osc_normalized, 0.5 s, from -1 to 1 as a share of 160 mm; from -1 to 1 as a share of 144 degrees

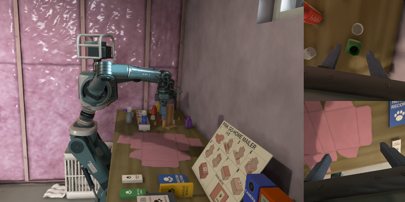R 434 -415 1081, 0 0 -100, 0 -100 0, 110. L 597 430 946, 3 26 -97, 99 -12 0, 57. Base. Camera 283 -1680 1424, 7 98 -21, 100 -6 4

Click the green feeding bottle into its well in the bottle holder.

[0.000, 0.000, 0.000, 0.000, 0.000, 0.000, -1.00, 0.011, 0.004, -0.100, 0.000, 0.000, -0.016, -0.04, 0.000, 0.000, 0.000]
